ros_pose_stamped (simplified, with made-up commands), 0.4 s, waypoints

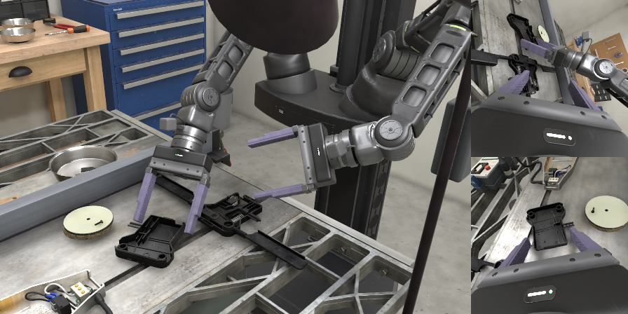R 761 118 20, 64 30 -71, 43 -90 1, 96. L 586 199 102, 48 -79 -38, -41 -58 70, 96. Camera 1210 740 567, -63 -61 -47, -70 71 2
right_pose: {position: {x: 0.7609, y: 0.1183, z: 0.0198}, orientation: {x: -0.901, y: -0.204, z: -0.375, w: 0.081}}
right_gripper: {position: 0.0964}
left_pose: {position: {x: 0.5861, y: 0.1991, z: 0.1023}, orientation: {x: 0.827, y: -0.066, z: 0.328, w: 0.452}}
left_gripper: {position: 0.0960}

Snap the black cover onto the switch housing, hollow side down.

right_pose: {position: {x: 0.7608, y: 0.1184, z: 0.0199}, orientation: {x: -0.902, y: -0.201, z: -0.374, w: 0.079}}
right_gripper: {position: 0.0579}
left_pose: {position: {x: 0.5861, y: 0.1993, z: 0.1022}, orientation: {x: 0.827, y: -0.066, z: 0.328, w: 0.452}}
